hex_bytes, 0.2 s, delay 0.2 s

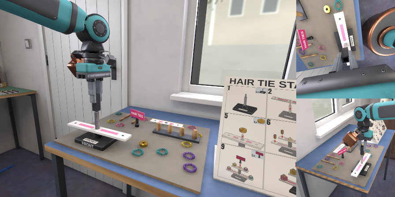R -178 129 521, 0 100 0, -41 0 -91, 19. Camera 1059, 1 23 97, 100 -3 0

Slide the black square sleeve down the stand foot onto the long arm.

80080282D800800800FFB
